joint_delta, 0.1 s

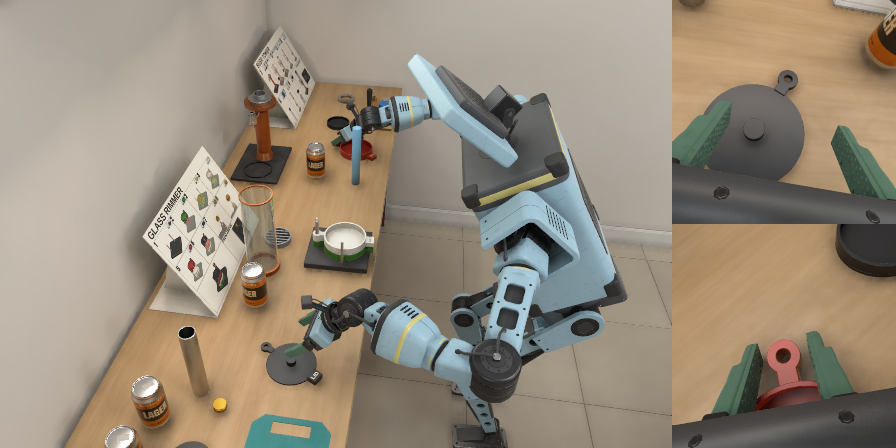R joints 88 69 -65 86 -140 54 63, 630 -584 21, 61 -37 -70, -54 -84 -1, 40. L joints 72 78 -43 111 61 -50 -151, 577 428 78, 69 -10 -71, -13 -99 1, 89. Torso joints 331. Base. Camera 352 1287 1146, 12 -77 -63, -99 -15 0

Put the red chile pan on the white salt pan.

R500500500500500500500463 L500500500500499499500500 B500500500
